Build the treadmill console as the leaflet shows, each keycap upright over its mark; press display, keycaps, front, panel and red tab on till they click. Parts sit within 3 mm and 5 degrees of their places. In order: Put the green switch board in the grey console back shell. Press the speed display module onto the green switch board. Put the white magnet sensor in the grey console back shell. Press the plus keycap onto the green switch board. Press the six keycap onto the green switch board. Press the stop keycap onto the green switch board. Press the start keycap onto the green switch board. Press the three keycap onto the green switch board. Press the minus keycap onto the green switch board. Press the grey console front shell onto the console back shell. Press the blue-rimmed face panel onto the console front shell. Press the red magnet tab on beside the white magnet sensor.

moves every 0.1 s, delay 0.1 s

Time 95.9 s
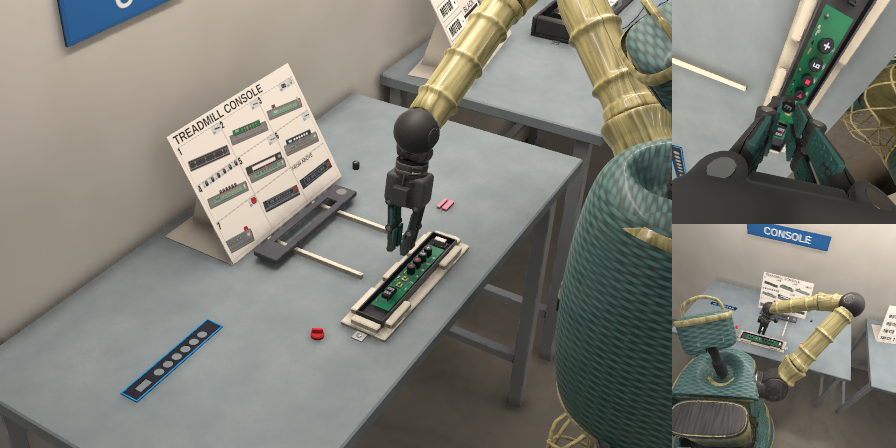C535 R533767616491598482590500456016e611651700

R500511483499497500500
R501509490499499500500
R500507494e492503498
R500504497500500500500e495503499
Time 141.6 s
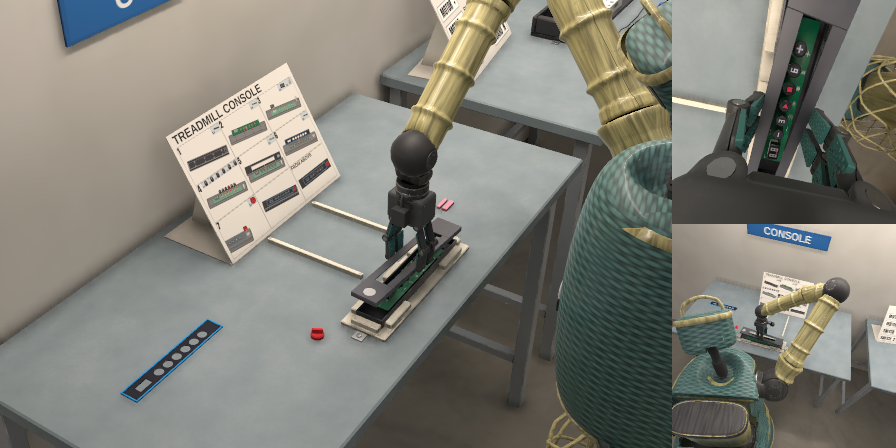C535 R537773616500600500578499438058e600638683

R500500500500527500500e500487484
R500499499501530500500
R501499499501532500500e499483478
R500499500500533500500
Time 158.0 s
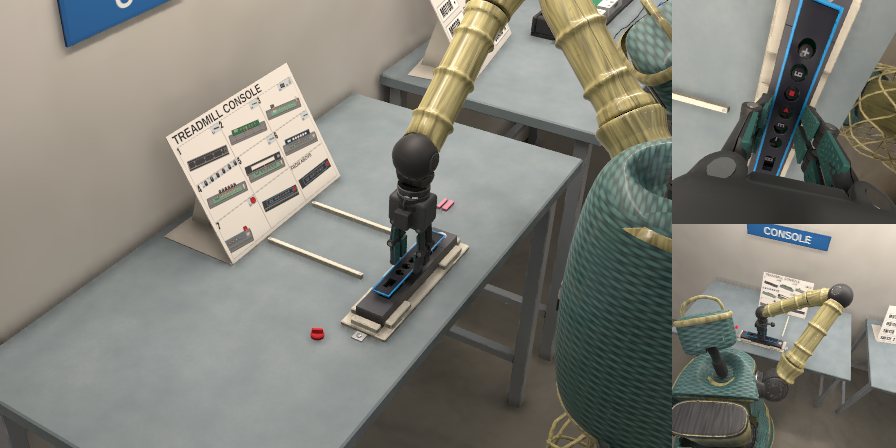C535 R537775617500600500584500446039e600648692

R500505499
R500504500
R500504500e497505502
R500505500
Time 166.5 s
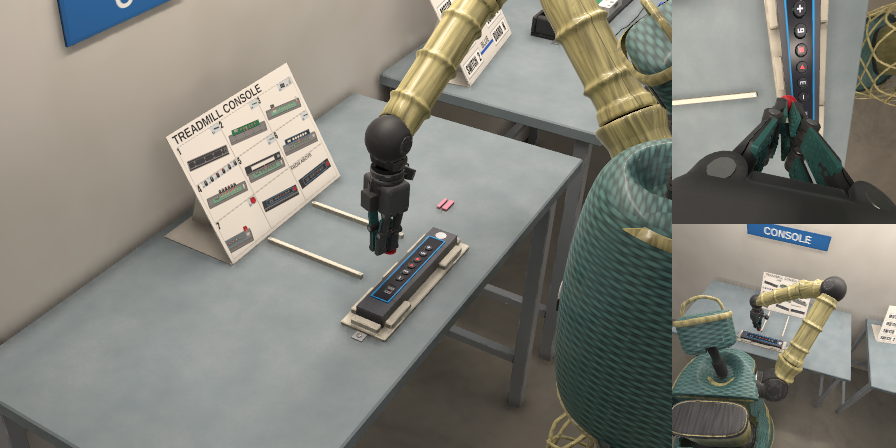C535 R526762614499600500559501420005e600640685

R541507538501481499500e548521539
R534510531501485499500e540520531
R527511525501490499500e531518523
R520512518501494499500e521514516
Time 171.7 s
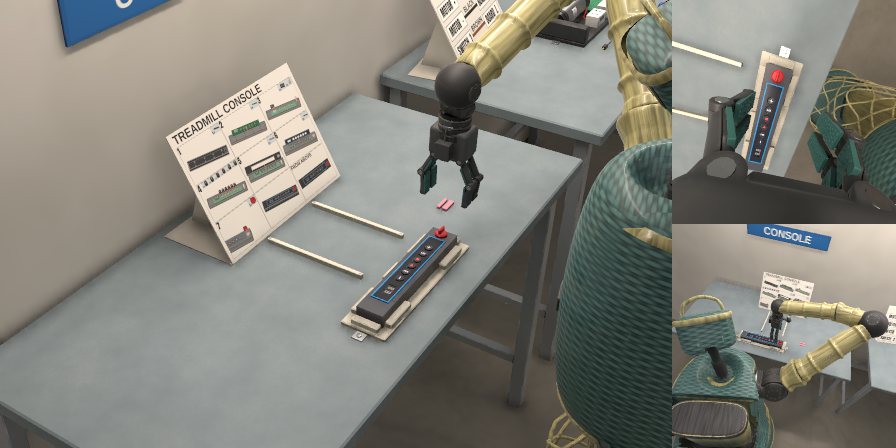C535 R557746634499600500583501445079e645651708

R503486492
R501493494
hold
R500500500
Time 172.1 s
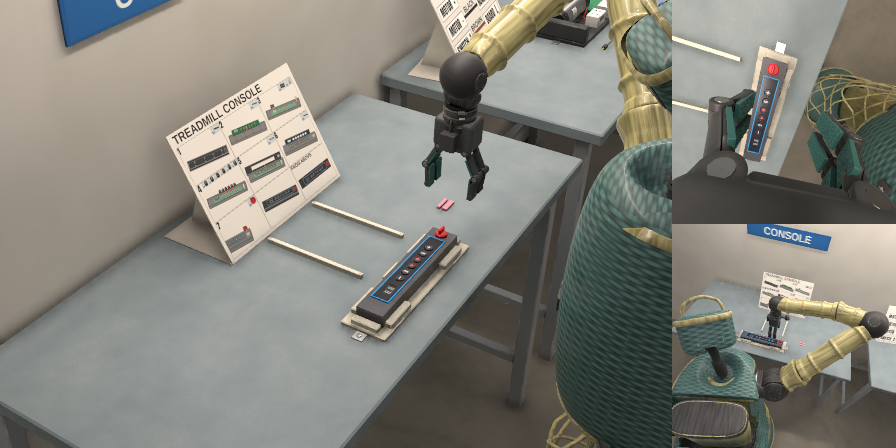C535 R558740631499600500584500445079e646651708

hold
R500500499
hold
hold
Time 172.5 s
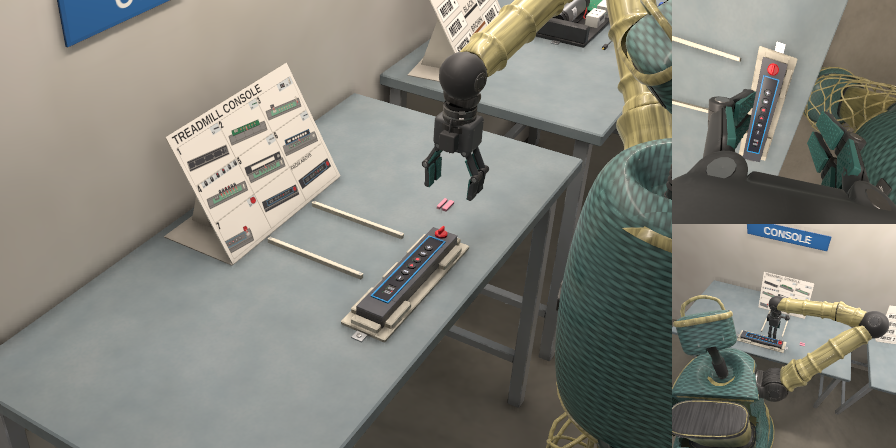C535 R558741631500600500584500445079e645651708

hold
hold
hold
hold
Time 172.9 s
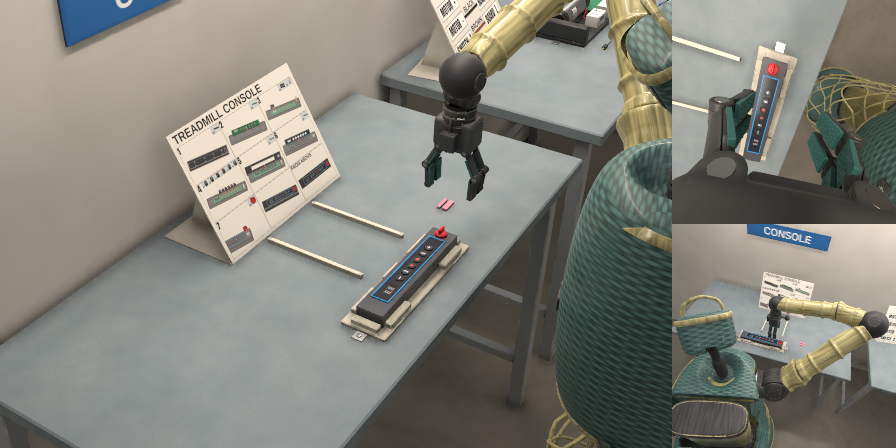C535 R558741631500600500584500445079e645651708

hold
hold
hold
hold
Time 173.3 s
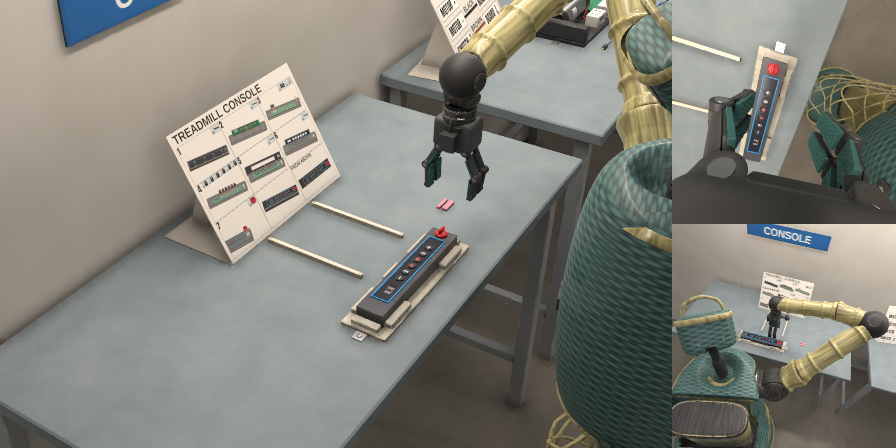C535 R558741631500600500584500445079e645651708

hold
hold
hold
hold
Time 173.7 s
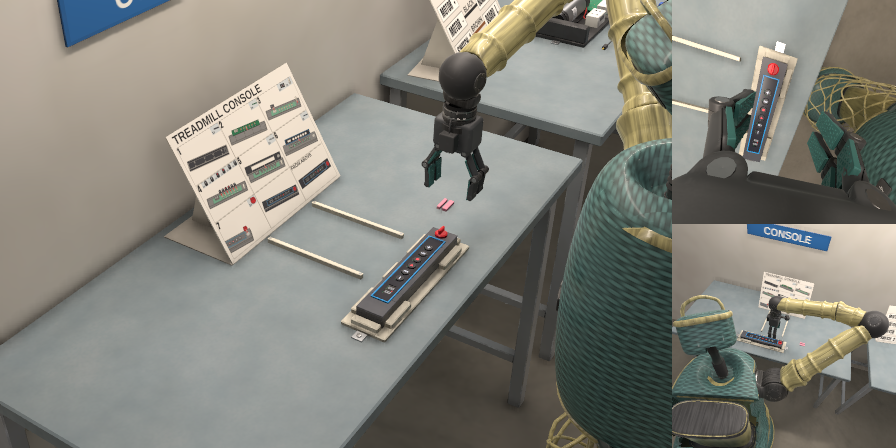C535 R558741631500600500584500445079e645651708

done
